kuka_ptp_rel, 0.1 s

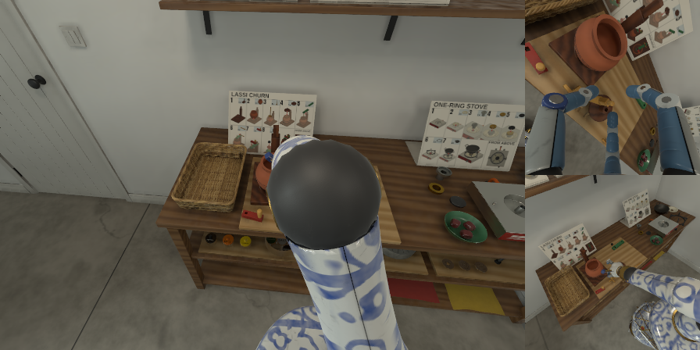R joints -57 24 -45 124 9 -4 75, 584 107 258, 70 -4 -71, 31 -88 36, 47, tips 0 -31 147, 27 15 147, -27 16 147. Torso joints 579. Base. Camera 21 159 825, 70 7 -71, 9 -100 0

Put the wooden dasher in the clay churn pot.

PTP_REL {A1 0.37, A2 0.14, A3 0.38, A4 0.05, A5 -0.03, A6 -0.26, A7 0.04}
GRIP(46.8)
